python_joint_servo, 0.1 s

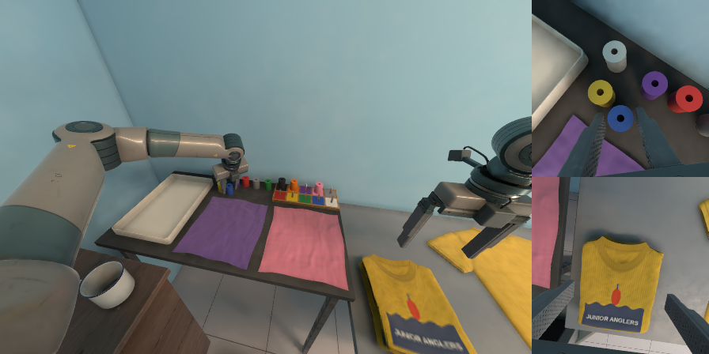R joints 104 64 -87 127 -76 98 -116, 457 -324 1009, 0 0 -100, 1 -100 0, 128. L joints 99 39 -109 97 -106 81 -75, 705 297 883, 27 26 -93, 70 -71 0, 43. Torso joints 640. Base. Head 11 36. Camera 142 17 1382, 79 16 -58, 20 -98 0
right.servo_j([1.819, 1.115, -1.520, 2.220, -1.319, 1.717, -2.025])
right.gripper.move(0.128)
left.servo_j([1.731, 0.675, -1.898, 1.685, -1.856, 1.416, -1.312])
left.gripper.move(0.043)
torso.move(0.640)
base.move(0.000, 0.000, 0.000)
head.move(0.200, 0.621)

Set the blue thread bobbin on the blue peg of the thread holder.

left.servo_j([1.721, 0.675, -1.901, 1.678, -1.864, 1.407, -1.315])
